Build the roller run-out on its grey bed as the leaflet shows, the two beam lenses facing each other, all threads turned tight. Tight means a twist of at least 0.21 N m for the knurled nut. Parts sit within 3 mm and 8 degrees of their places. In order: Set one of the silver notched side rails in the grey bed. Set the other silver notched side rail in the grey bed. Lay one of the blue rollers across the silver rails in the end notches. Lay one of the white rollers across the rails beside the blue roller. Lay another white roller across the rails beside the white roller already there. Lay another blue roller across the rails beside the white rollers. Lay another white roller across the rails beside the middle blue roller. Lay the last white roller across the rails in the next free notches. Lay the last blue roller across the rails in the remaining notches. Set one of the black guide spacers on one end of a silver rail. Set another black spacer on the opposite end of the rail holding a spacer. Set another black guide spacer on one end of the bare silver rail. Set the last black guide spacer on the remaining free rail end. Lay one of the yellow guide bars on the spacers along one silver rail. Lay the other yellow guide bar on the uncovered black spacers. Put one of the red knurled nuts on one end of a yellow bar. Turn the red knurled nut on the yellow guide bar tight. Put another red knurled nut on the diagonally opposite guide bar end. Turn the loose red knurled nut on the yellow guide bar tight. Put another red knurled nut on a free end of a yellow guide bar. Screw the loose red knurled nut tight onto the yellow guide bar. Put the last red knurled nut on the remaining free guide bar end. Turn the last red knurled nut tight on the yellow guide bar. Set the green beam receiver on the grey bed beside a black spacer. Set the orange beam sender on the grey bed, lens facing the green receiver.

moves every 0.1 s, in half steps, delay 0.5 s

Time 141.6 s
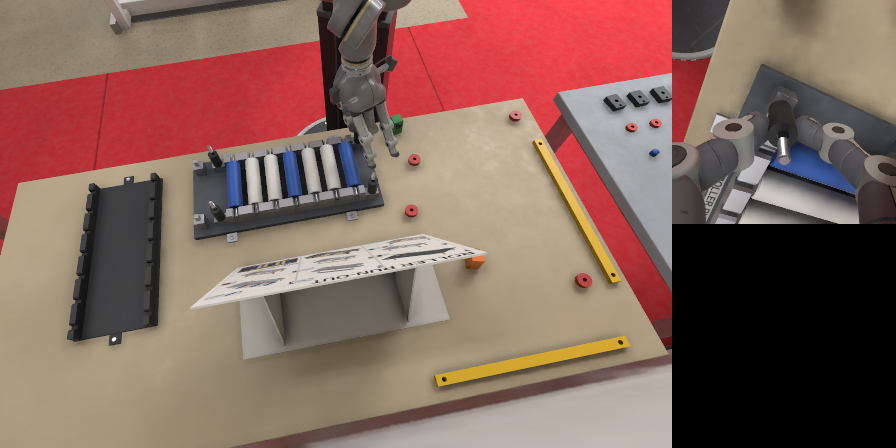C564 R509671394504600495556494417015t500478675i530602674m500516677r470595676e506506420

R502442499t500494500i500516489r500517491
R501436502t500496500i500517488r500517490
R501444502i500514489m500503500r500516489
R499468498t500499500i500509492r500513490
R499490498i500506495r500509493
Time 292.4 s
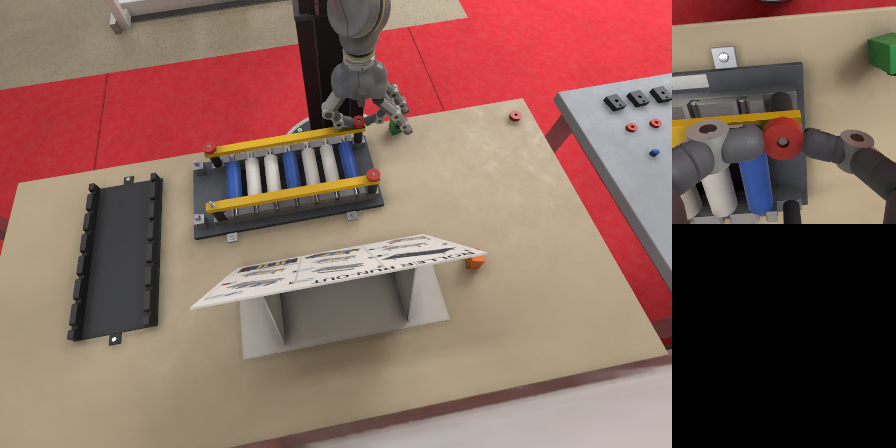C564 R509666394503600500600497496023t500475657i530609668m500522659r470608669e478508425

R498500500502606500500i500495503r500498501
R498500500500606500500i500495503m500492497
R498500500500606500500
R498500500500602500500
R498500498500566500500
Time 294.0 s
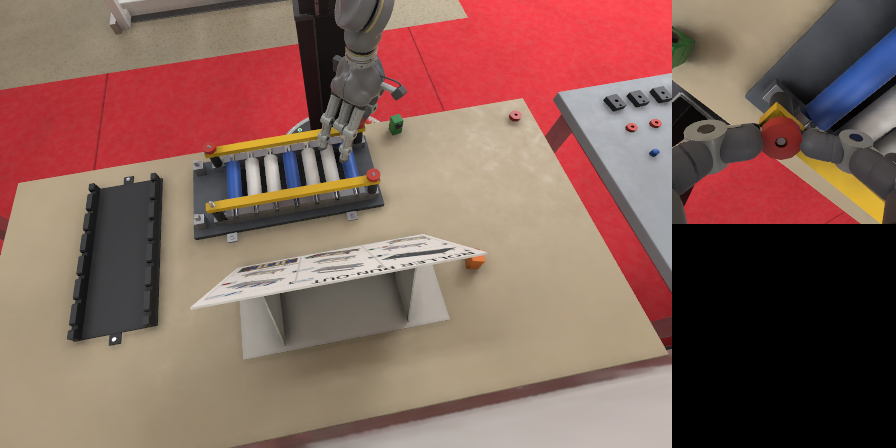C564 R509666394499600498440497420024t500474658i530594676m500521659r470595676e503504428

R500502500498398500500t500501500i500512494m500502500r500512494
R500500500500402500500t500501500i500517491r500519489
R502500500502402500500i500521488r500519488
R502500500502404498500i500518488r500516489
R500500500500406498500i500512491r500511492
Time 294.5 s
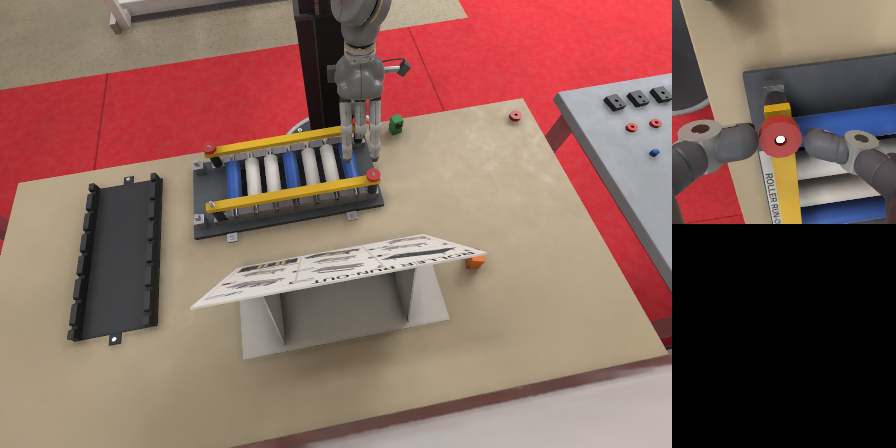C564 R509666393501599490514490402031t500470658i530594676m500525660r470595676e498503430

R500500502500406500500i500507494r500509493
R502502504500406500500e424534489
R502502500500406500500i500502498
R498500498500408500500
R500500502500408500500i500501499
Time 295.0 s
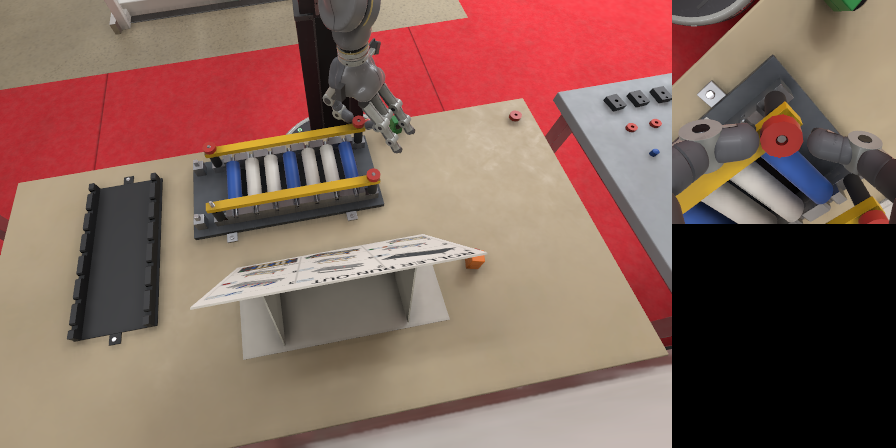C564 R510666393509599496589490456033t500471658i530617664m500527660r470615664e477507427

R502500502500406500500
R500500502502402500500
R498502502498400502500e488520488
R500504502490396504500
R502502502488414504500
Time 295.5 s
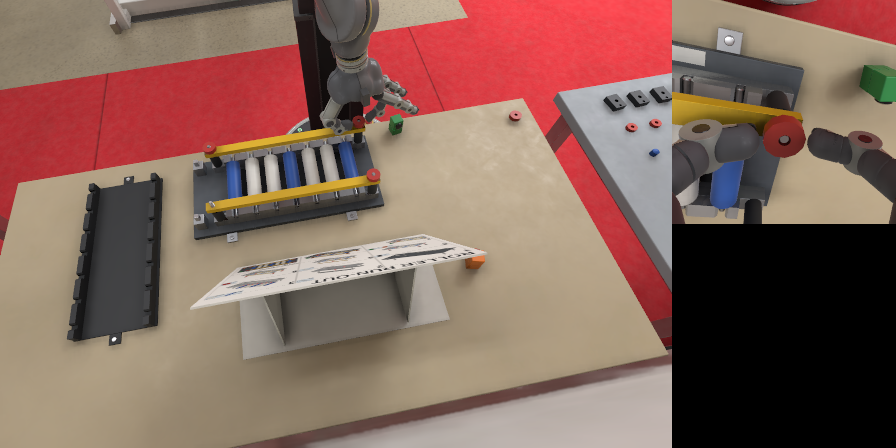C564 R509666394509599504589490544033t500471658i530624658m500527660r470624657e459515424

R502500500494458502500
R498500500498490500500
R498500500
hold
R502500500500504500500t500505500m500496500
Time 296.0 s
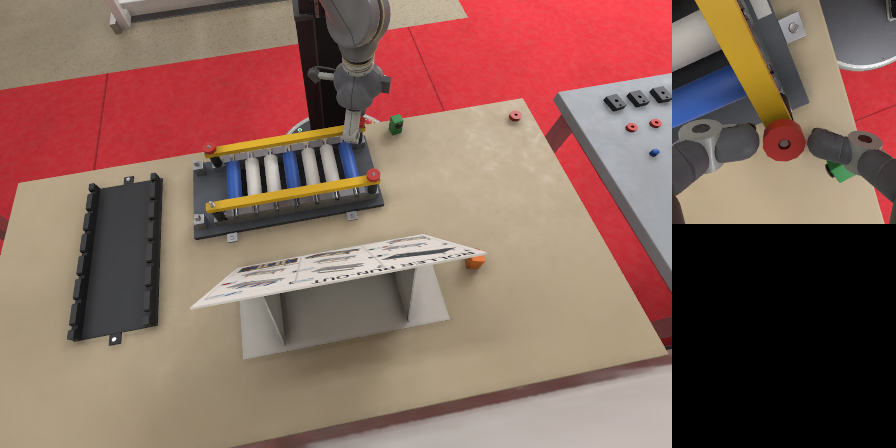C564 R509666394501600506507494600033t500471658i530624657m500527660r470624657e456519421

R500500500498506500500
R498500500498508500500m500496500
R500500502498510500500t500499500m500499500
R500500502500528500500t500502498i500497503m500496498r500497503e518488501
R500502500500566500500t500504497i500493506m500492496r500493506e552470504
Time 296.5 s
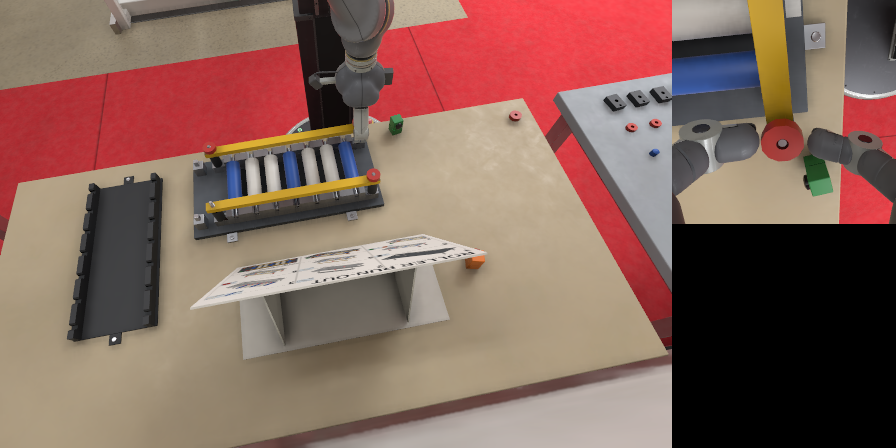C564 R509666394500600504496496600033t500471658i530624657m500527660r470624657e456519422

R502500498500594500500t500506497i500493506m500491496e560468506
R502498498500602500500t500507498i500492506m500491497r500492506
R500498498500602500500i500492506m500491497r500492506
R498500498500602500500i500492506r500492506
R500500500500602500500t500506498i500492505m500491497r500492505
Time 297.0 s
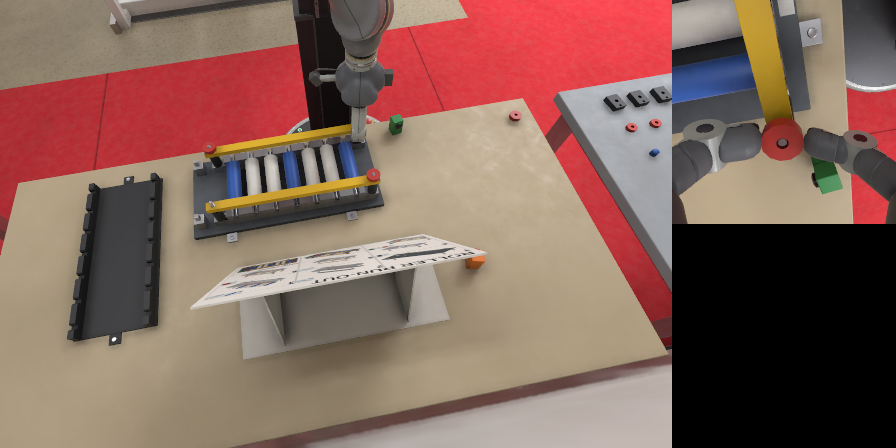C564 R509666394500600503509497600027t500473658i530624657m500523660r470624658e459517422

R500500500500604500500i500492505r500492505
R500500498500606500500t500506497i500492505r500493504
R500500498500606500500i500492505r500493504
R500500498500606500500
R500500498500608500500i500497501r500495502
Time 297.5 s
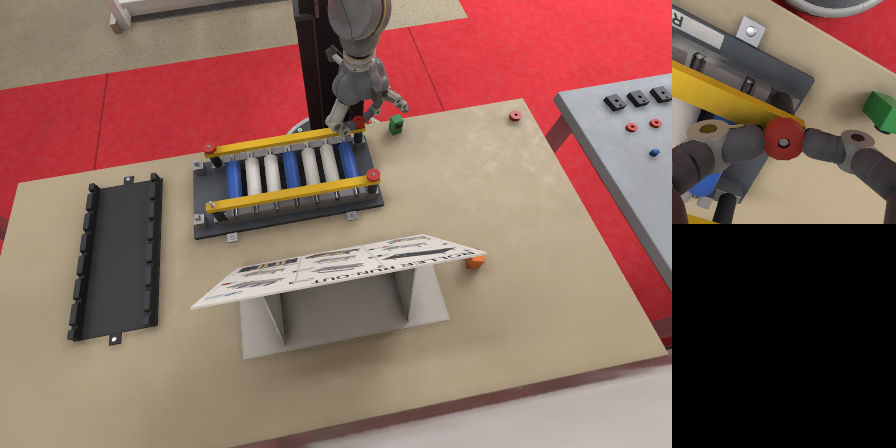C564 R509666394502600501586497550023t500475657i530612667m500522659r470612667e471511424

R498500498500608500500
R498500498500606500500i500499500m500492497r500497501
R498500498500606500500i500497501r500496501
R498500498500606500500t500506498i500496502
R498500500500606500500r500498501
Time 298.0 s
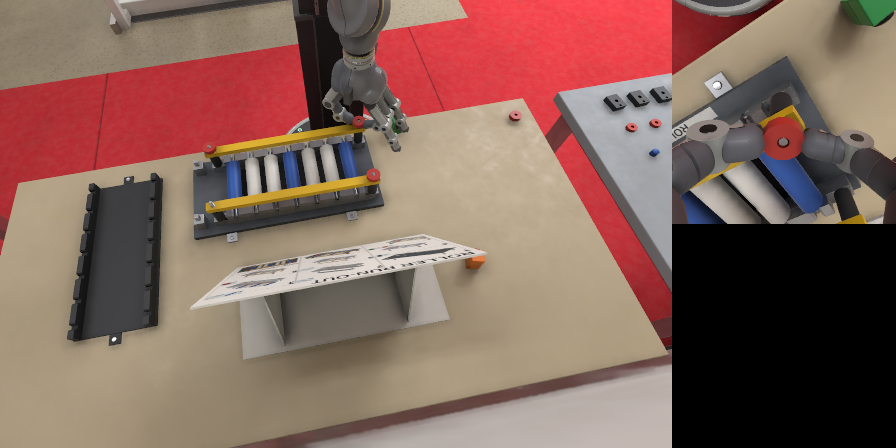C564 R509666394502600499588497452023t500475658i530600674m500521659r470601674e483507426

R500500500500608500500m500493497
R498502500500596500500t500506497
R498502498500556500500
Rt500505498
R498500498
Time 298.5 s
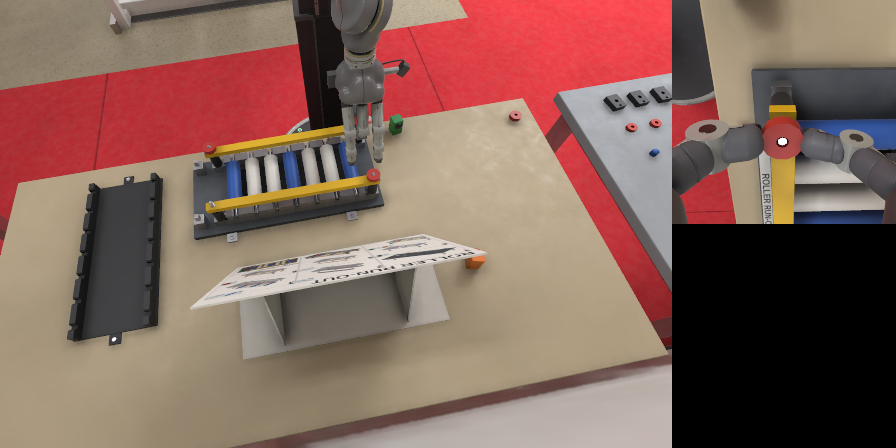C564 R509666394500600497504497400023t500475658i530597675m500521659r470595676e496505427

hold
Rt500504498m500496498
Rt500501500m500499500
R500498498500484500500t500499500m500501500
R500498498496442502500t500498500m500502500
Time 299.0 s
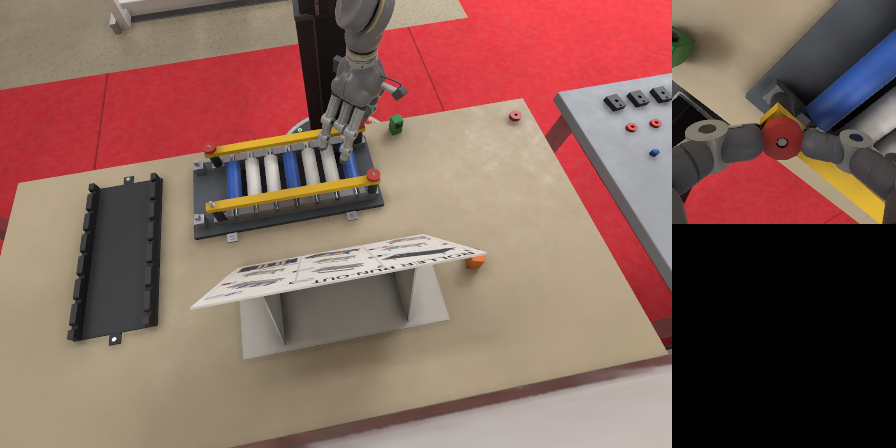C564 R509666394498600497440497420023t500474658i530595676m500521659r470594676e503504428

R500500498492404504500t500497500m500503500
R500500500490390504500m500503500
R500498500492390500500
R500500502496396500500t500499499
R498500500500402500500t500500499i500513493m500502500r500514493
R502500500502404500500i500517491r500517491e408514488
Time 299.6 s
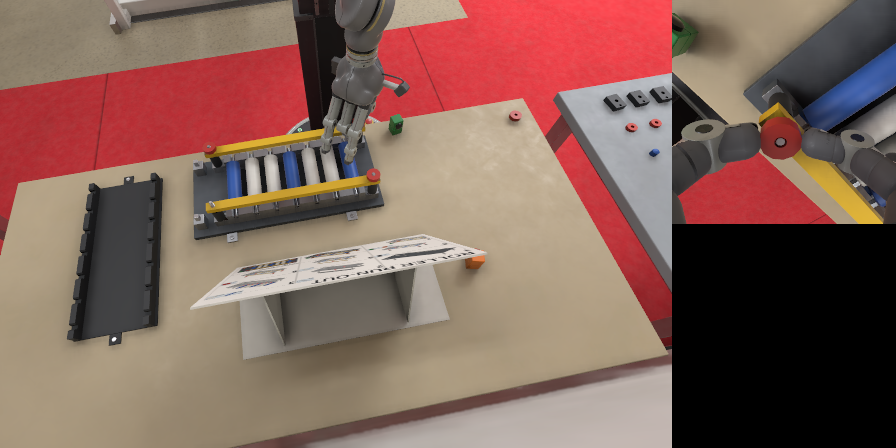C564 R509666393498600495457495410027t500472658i530595676m500522660r470594676e502504429

R502500500500404498500t500501500i500517490r500517490
R500502500500404498500i500515490r500516489
R500500500500406500500i500511492r500513490
R502500500500408500500i500510492r500509492
R502500502500410500500r500505496e428534489
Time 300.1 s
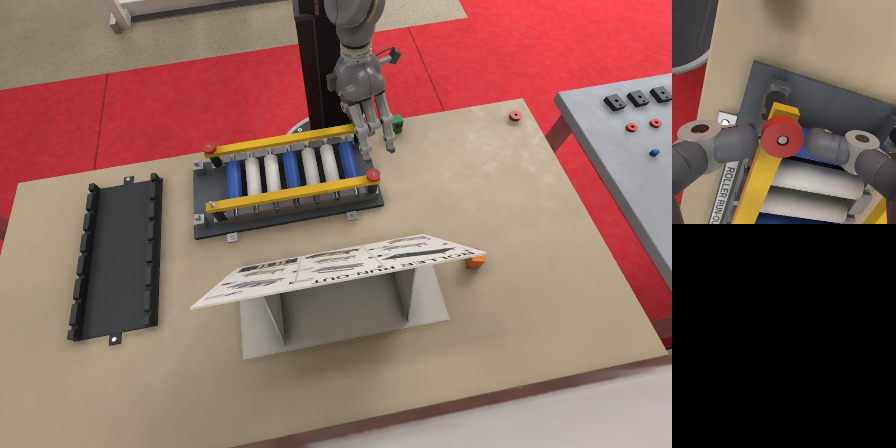C564 R509666393505599491554489416032t500470657i530598675m500525660r470597675e490504429

R500500502500410500500r500503497
R498500500500408500500i500502498
R500502502502406500500
R502500502502406500500
R500500502500404500500i500502498
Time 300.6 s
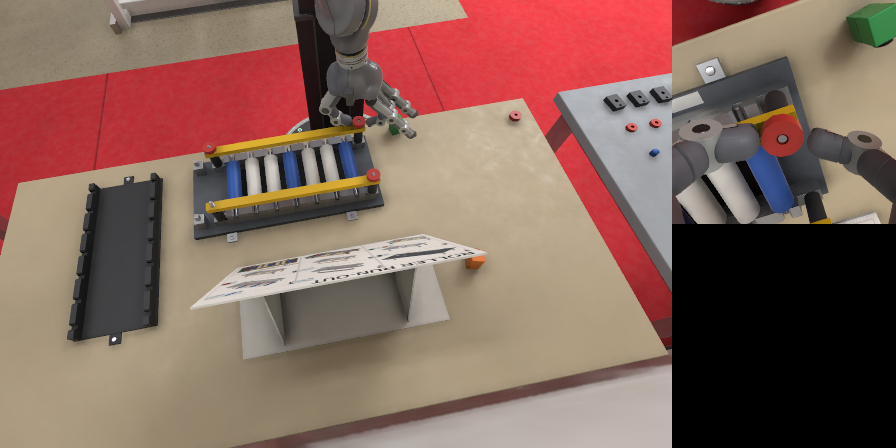C564 R510666394510599499599490492032t500471657i530621660m500526660r470621660e468510426

R500502500496400502500i500503497
R500504500490396504500e506504492
R500502502488414502500
R500500502494458502500
R500500502498490502500
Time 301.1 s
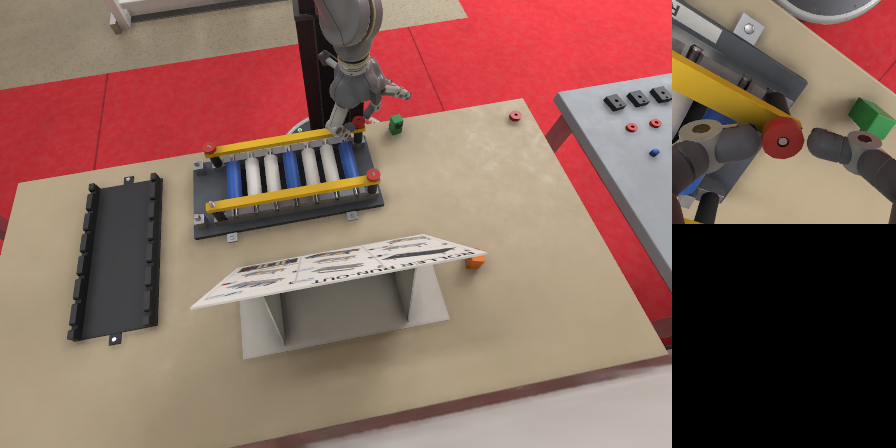C564 R510666394507599508568489573032t500471657i530622659m500526660r470624657e455519423

hold
hold
R498500500498506500500t500505500i500503498m500495500
R500500500498508500500
R502500500498510500500
